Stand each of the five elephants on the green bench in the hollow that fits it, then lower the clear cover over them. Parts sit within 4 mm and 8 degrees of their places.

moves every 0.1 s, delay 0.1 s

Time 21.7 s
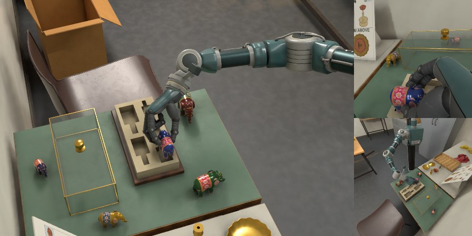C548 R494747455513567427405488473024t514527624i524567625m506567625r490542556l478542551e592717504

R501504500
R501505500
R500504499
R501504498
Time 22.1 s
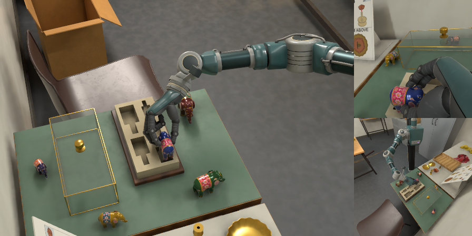C548 R494749455511566426404487474024t516527624i524567625m506566625r490542556l478542551e592718504

R501499499
R502498498
R501499498
hold
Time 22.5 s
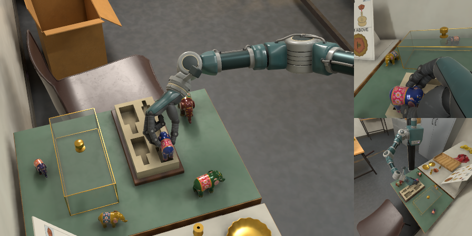C548 R494749455512566426404487473024t516527624i524567625m506566625r490542556l478542551e592718504

hold
hold
R501495498
R501492498
hold
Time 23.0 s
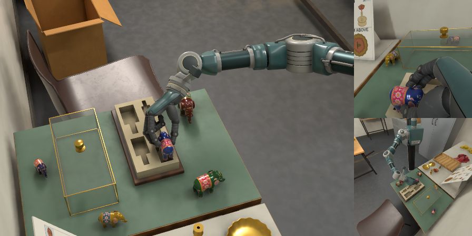C548 R494748455512566426404487473024t516527624i524567625m506566625r490542556l478542551e592718504

hold
hold
R500499499t500512497i499494499m500495498
R499500499499499501500
R497501498498498501500
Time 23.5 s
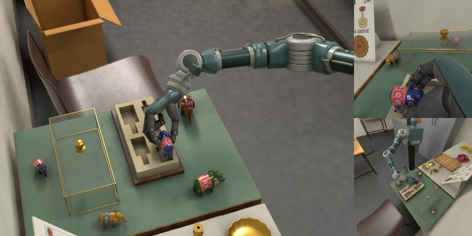C548 R493747455512566426405487473024t515527624i524567625m506566625r490542556l478542551e592718504

R496503498498497500500
R497503498
R499503499500499501500
R501504500
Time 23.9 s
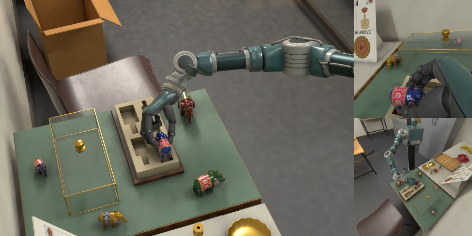C548 R492749454514565425405486471024t515527624i523567625m506567625r490542556l478542551e589719501

R502504499
R501499499
hold
hold
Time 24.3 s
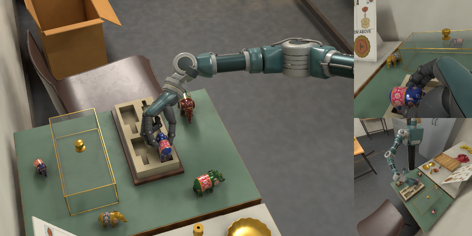C548 R492749455513565425406485470024t515527624i523566625m506567625r490542556l478542551e589719501

hold
hold
hold
R502495498
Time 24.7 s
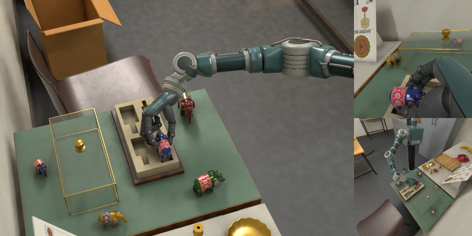C548 R492749455513565425406485470024t515527624i523566625m506567625r490542556l478542551e589719501

R502491498
hold
R501497499
hold
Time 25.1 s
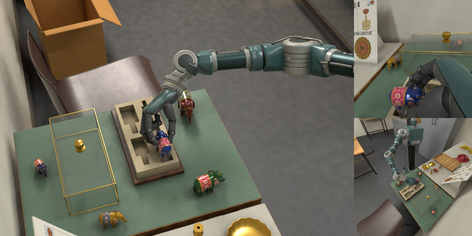C548 R492747454513565425406485470024t515527624i523566625m506567625r490542556l478542551e589719501

hold
R501500499500501499500
R500501500499502496500
R500502500499502495500
R500502499498503495500
R501503499499502496500
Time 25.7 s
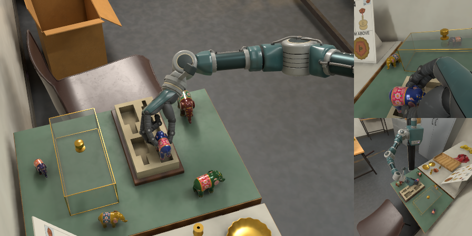C548 R491748455515563424404490473024t515527624i523566625m506567625r490542556l478542551e589719501

R501504500
R501504499
R501504499
R501504499
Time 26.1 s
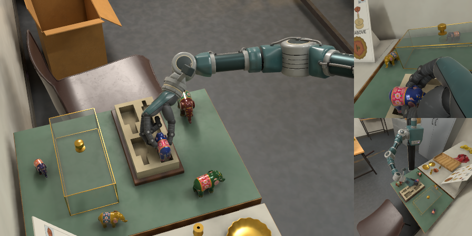C548 R492750455516562423404492474024t515527624i523566625m506567625r490542556l478542551e589719500

R501504499
R501504500
R501504500
R501504500
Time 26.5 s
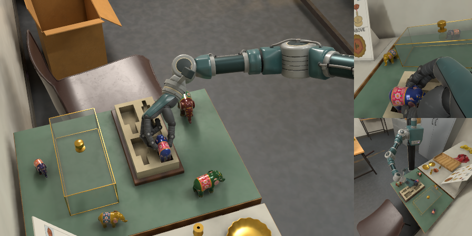C548 R491752455515562423404492475024t515527624i523566625m506567625r490542556l478542551e589720500

R501504499
R501504499
R501505499
R501499499
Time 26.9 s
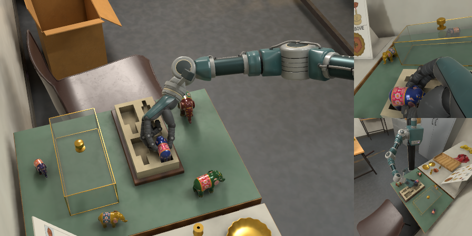C548 R491754455515562423404492474024t515527624i523566625m506566625r490542556l478542551e588721499

hold
hold
hold
hold
